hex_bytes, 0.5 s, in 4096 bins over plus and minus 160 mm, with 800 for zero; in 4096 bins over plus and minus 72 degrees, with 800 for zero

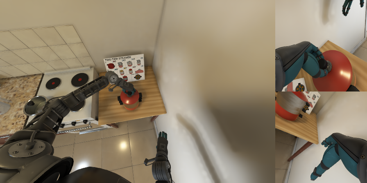R 165 762 -23, 20 98 8, 23 -13 96, 96, tips 15 -12 123, 21 106 124, 4 106 125, -13 107 122. L -72 699 342, -1 100 1, -100 -1 10, 36, tips 17 -21 124, 24 -72 125, 7 -71 125, -10 -43 56. Base. Head 25 63. Camera 1750, 0 89 45, 100 0 0

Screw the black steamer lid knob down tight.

8008008008008008000008008008008008008008008008008008008008177F67FB7F28052898E47F17FC7FF7F47F58018007E4801801814862800800800800800
